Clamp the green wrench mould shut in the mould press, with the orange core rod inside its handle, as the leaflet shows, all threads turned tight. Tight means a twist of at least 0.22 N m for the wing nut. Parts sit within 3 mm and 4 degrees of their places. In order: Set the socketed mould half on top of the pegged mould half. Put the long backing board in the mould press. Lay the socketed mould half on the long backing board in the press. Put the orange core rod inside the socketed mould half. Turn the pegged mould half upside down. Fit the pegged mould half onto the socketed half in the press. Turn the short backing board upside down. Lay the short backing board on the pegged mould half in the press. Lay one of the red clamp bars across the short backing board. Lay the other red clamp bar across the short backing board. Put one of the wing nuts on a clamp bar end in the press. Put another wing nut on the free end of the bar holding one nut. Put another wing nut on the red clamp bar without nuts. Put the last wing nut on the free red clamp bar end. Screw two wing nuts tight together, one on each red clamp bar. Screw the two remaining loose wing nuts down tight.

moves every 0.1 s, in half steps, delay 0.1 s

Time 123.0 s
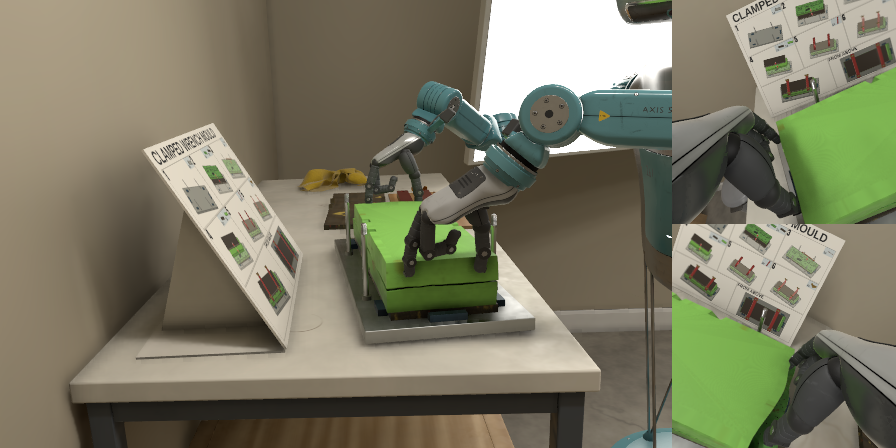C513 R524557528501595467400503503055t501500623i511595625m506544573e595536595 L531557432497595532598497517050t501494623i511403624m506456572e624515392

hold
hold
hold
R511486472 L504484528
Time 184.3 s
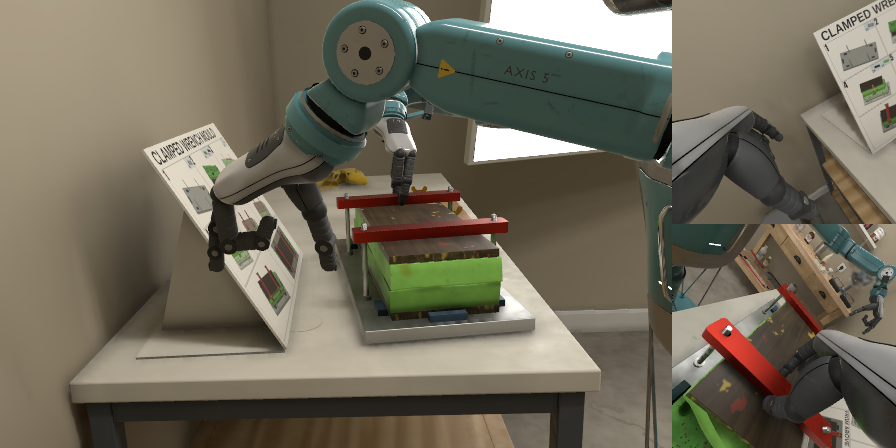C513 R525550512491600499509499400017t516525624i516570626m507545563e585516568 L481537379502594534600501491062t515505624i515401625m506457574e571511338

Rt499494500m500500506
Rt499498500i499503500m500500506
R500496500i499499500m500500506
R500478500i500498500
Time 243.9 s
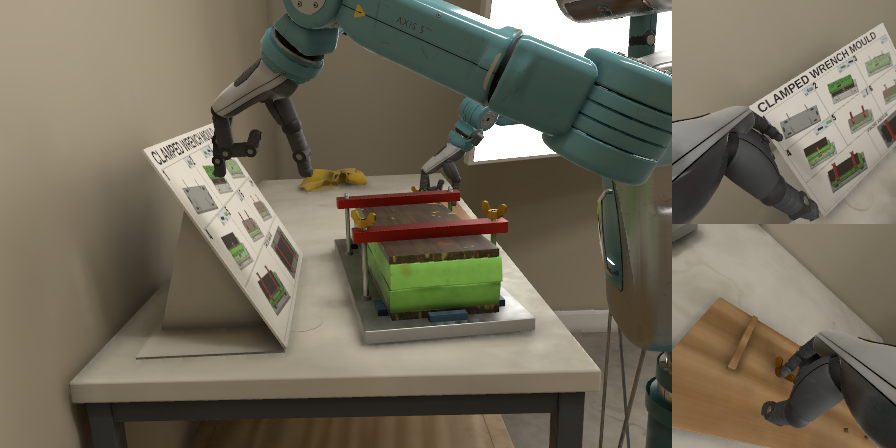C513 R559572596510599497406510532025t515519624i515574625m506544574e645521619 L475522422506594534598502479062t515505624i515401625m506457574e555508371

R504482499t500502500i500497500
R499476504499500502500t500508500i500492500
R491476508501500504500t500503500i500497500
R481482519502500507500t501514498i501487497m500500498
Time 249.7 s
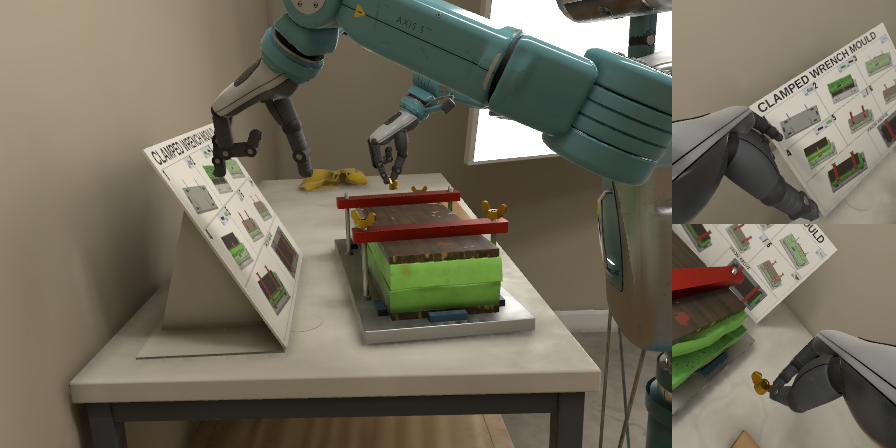C513 R524549555500600501402500483000t515540624i516552625m507545563e602515607 L475522422506594534598502479062t515505624i515401625m506457574e555508371

R452474425500462500500t505519493i503482492
R452474425500462500500
R454474425499462502500
R454474425499462502500
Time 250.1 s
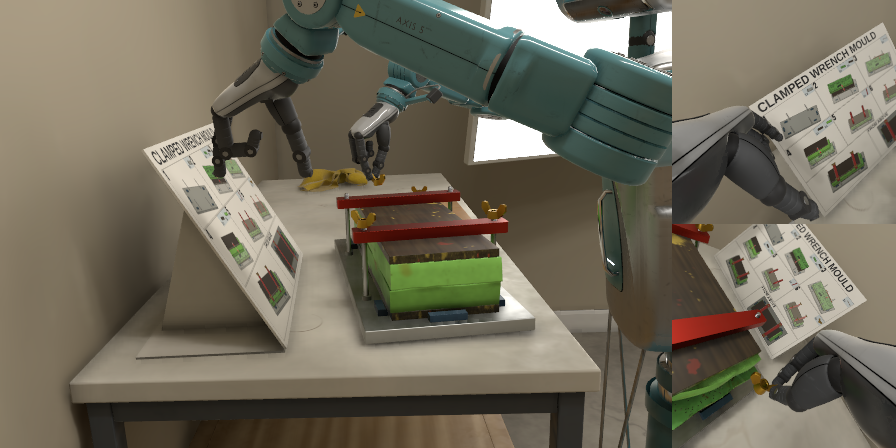C513 R514544539500600501411501455000t516540624i519553626m507545563e588513595 L475522422506594534598501479062t515505624i515401625m506457574e555508371

R454474425500462500500t504517493i500481491
R452474425500462500500
R453476427499462502500
R461478438499468502500
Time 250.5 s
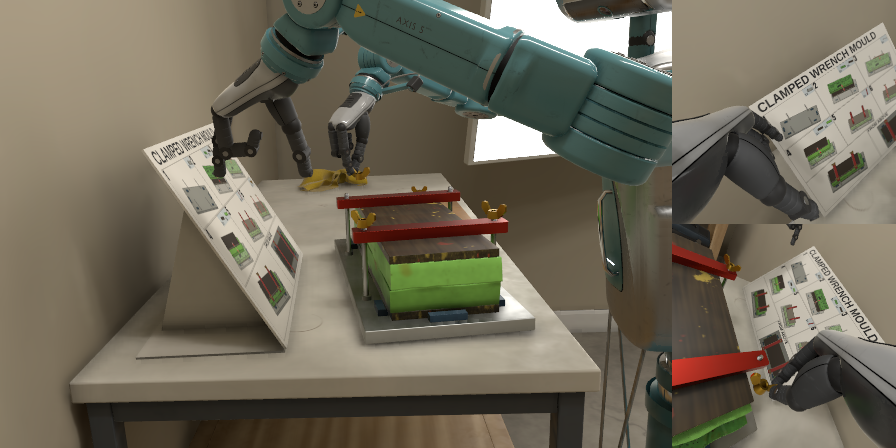C513 R503538522501600501427501431000t515540624i517553626m507545563e576511578 L475522422506594534598502479062t515505624i515401625m506457574e555508371

R470484453500476500500
R483490474499486502500t505518493i503482492
hold
hold
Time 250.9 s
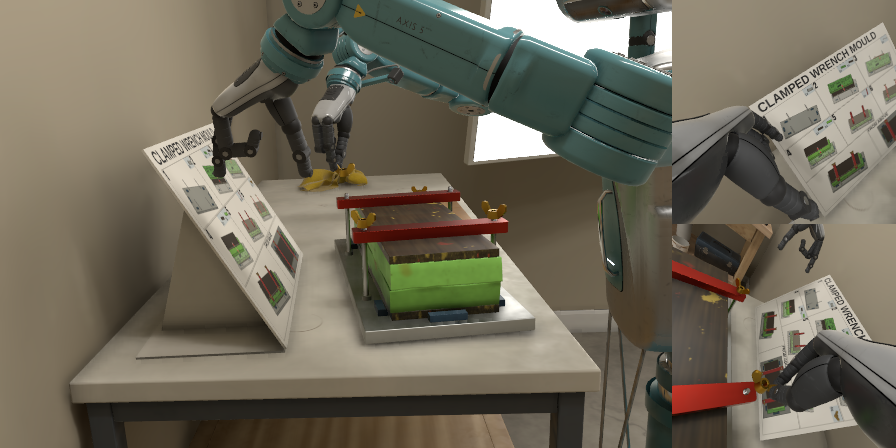C513 R497534512500600500442500419000t516540624i517553625m507545563e570507561 L475522422506594534598502479062t515505624i515401625m506457574e555508371

Ri501481491
R500502500
R502512501498502506500
R504522501495502511500t505518492i503482492e507520538
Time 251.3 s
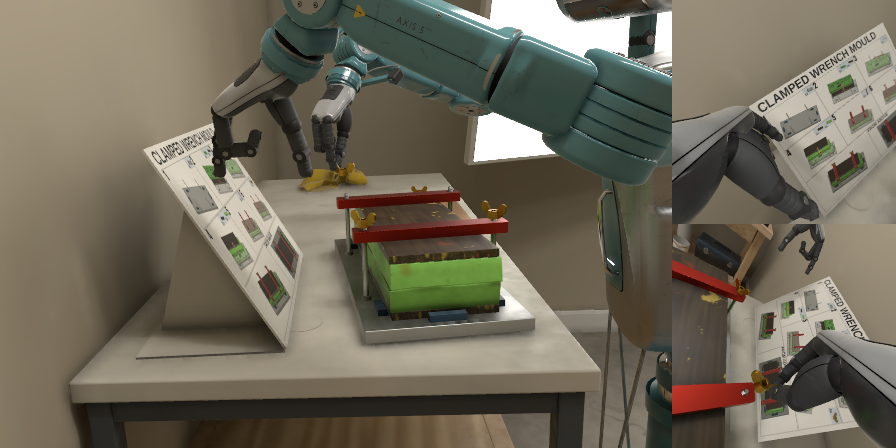C513 R497534512499600500442500419000t516540624i516553625m507545563e570507562 L475522422506594534598501479062t515505624i515401625m506457574e555508371

R504530501494500513500e512526543
R504532499494498513500
R502528499495500509500i500480491
R500520500497500503500
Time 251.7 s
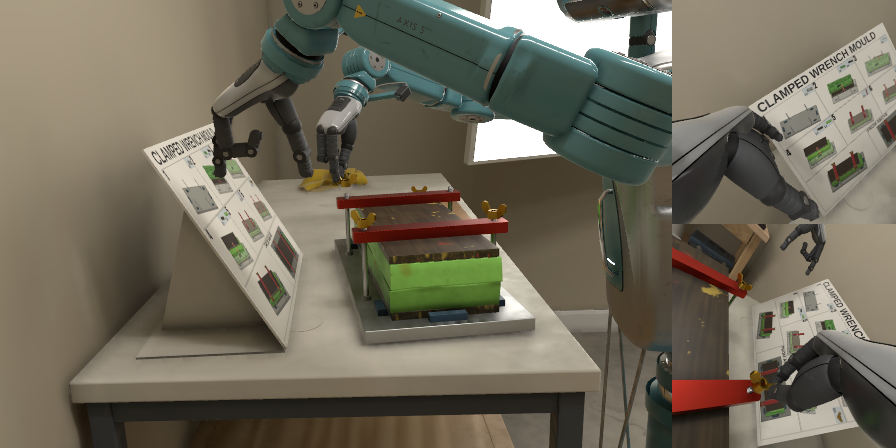C513 R497540512491599497442492419000t517540624i521553626m507545563e572513570 L475522422506594534598501479062t515505624i515401625m506457574e555508371

R500512500
R500508500
Rt505518493i502481491
hold
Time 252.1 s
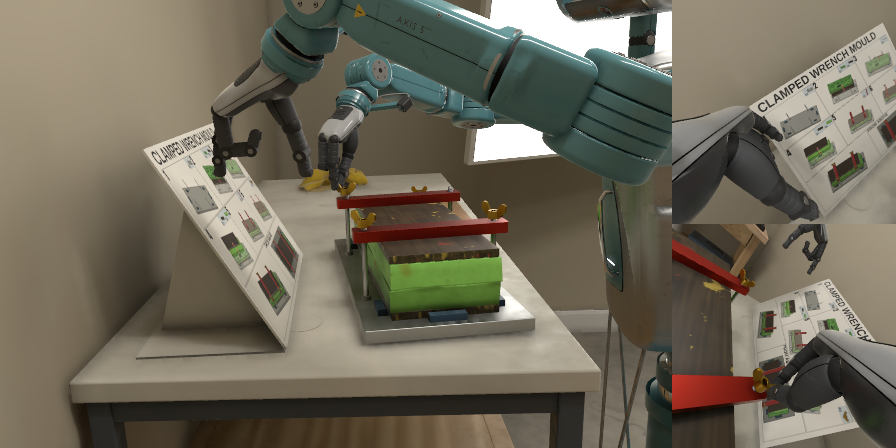C513 R497543511489599495442490419000t517540624i517553626m507545563e573516571 L475522422506594534598502479062t515505624i515401625m506457574e555508371

hold
R498486499501500498500
R498470499502500494500
R496456501506500487500
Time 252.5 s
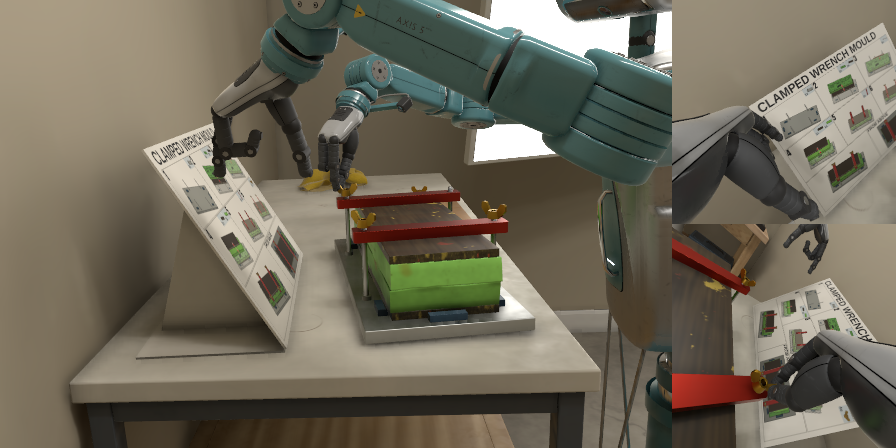C513 R497542512490599496442490419000t517540624i520552626m507545563e573515571 L475522422506594534598501479062t515505624i515401625m506457574e555508371

R496456501510500482500
R496470499508500488500
hold
hold
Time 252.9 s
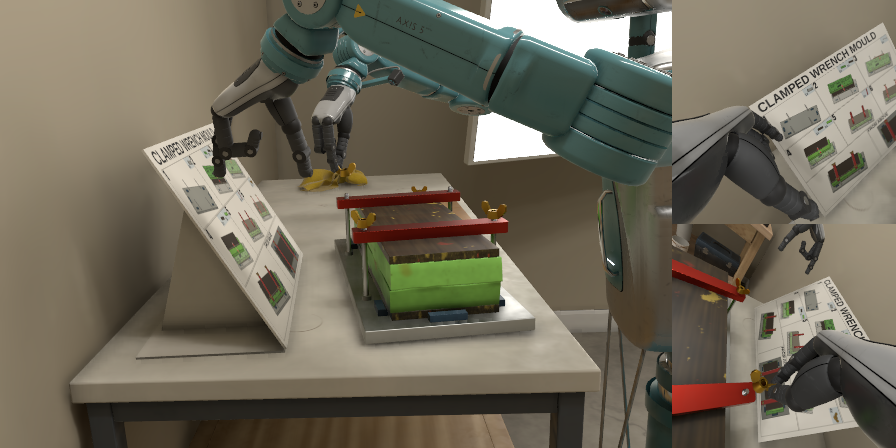C513 R497534512499600500442500419000t517540624i520553626m507545563e570507562 L475522422506594534598502479062t515505624i515401625m506457574e555508371

hold
R502510501498500506500
R504522501495500511500
R504532501493500515500
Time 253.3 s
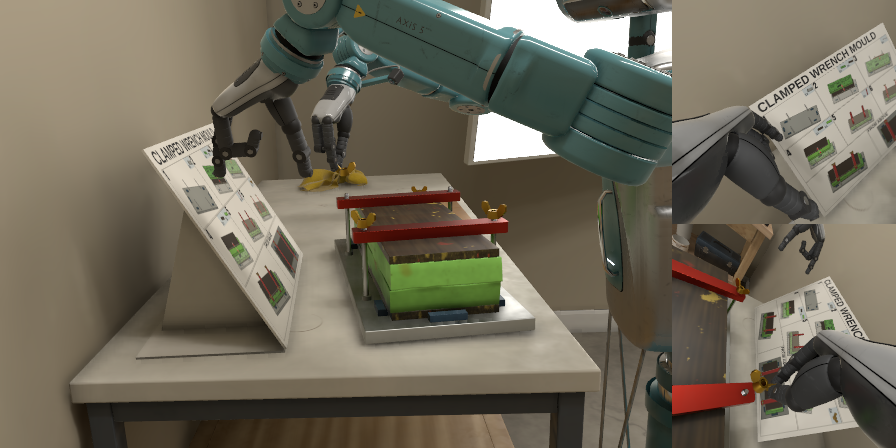C513 R497535512498600500442499419000t517540624i520553626m507545563e571508563 L475522422506594534598502479062t515505624i515401625m506457574e555508371

R504534499493500515500
R502528499495500509500
R500520500
R500512500t506518493i501481491
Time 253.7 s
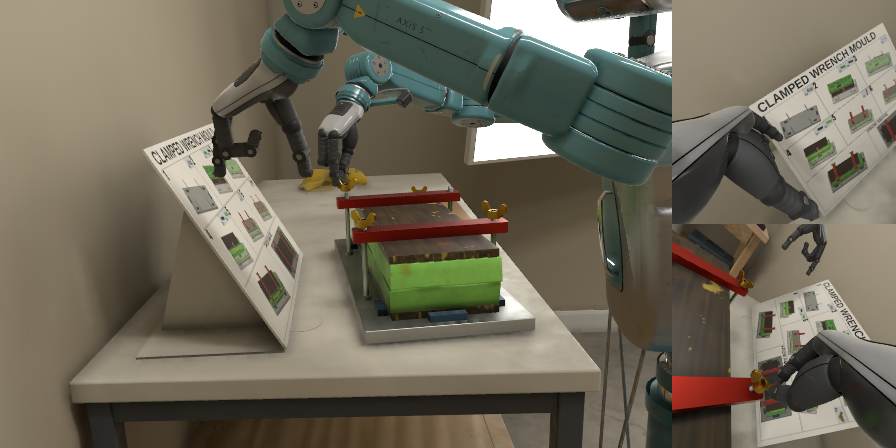C513 R497541512489599496442490419000t517540624i520553626m507545563e573515571 L475522422506594534598501479062t515505624i515401625m506457574e555508371

R500508500
hold
Ri503483493
hold
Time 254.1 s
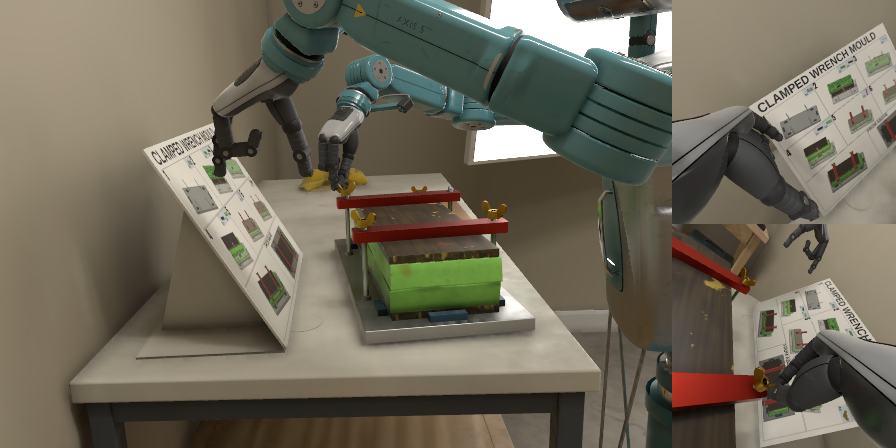C513 R497543512489599496442490419000t517539624i516552625m507545563e573516571 L475522422506594534598502479062t515505624i515401625m506457574e555508371

hold
R500486500501500498500i501480491
R498470499502500494500t504518493i500479490
R496456499506500487500
